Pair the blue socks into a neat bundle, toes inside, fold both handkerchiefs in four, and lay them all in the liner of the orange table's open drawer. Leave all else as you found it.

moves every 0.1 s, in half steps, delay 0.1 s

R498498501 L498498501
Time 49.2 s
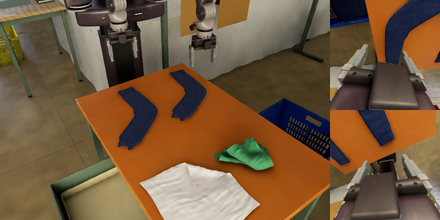C538 R454630513499600501405500470094e434509534 L543642517500600500404500471094e525522543

B502498506
B507493520
B513486538
B519480552
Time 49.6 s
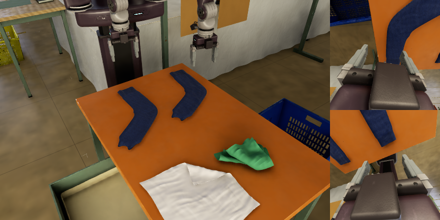C538 R457630512499600500406499467094e435509532 L545642520500600500405500468094e526522544

B522477560
R496500498 B522477561
B519479555
B515485542
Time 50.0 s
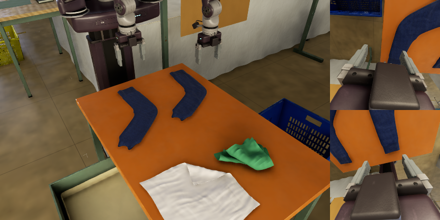C538 R465630503499600501413500451094e440509521 L550642526500600500412500452094e528522547

B509491525
hold
hold
hold
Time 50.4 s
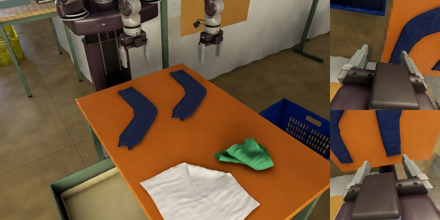C538 R469630501499600501416500446094e443509516 L553642529500600500415500447094e529522550

hold
hold
R523514483500520500460 L477506501500502500460
R549528469500540500460 L456512503500502500460
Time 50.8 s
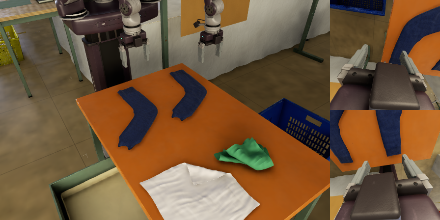C538 R469630501499600500415500447094e443509516 L552642530500600500415500447094e529522550

R569540460500554500460 L441518505500504500460
R576544454499560498481 L433522504500506500476
R579544451499562498500 L424524506500506500500
R579544451499564498500 L424524506500504500500
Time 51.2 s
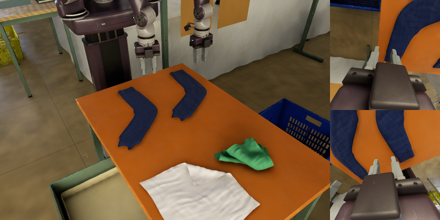C538 R486640491498600501401499490035e455523509 L538647531500600500413500450035e523523545

R581546453497564497500 L424524506500504500500
R581546453497562497500 L426526505500506500500
R581546453499558496500 L430528507
R576548454499550496500 L437528506500502500500
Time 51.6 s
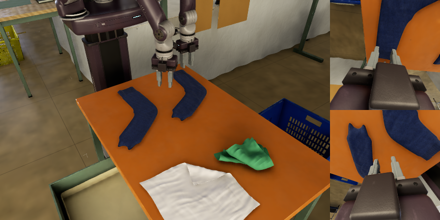C538 R504650480499600501406499534035e464541504 L523653532500600500412500453035e516527539

R561544461499534498500 L451526504500502500500
R546536471499516498500 L464522504
R527520485 L480514504
R507506496 L491504502
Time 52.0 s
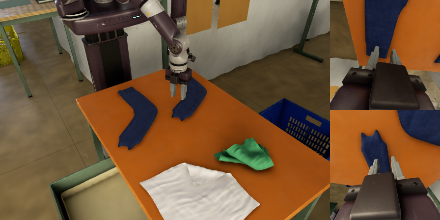C538 R514658474499600501412499548035e467557501 L515658532500600500411500454035e512531535

hold
hold
hold
hold
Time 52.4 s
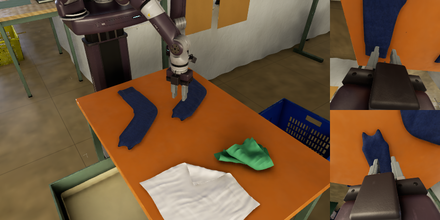C538 R514658474500600500412500548035e467557501 L515658532500600500411500454035e512531535

hold
L498496501
hold
R497496503500502500500
hold
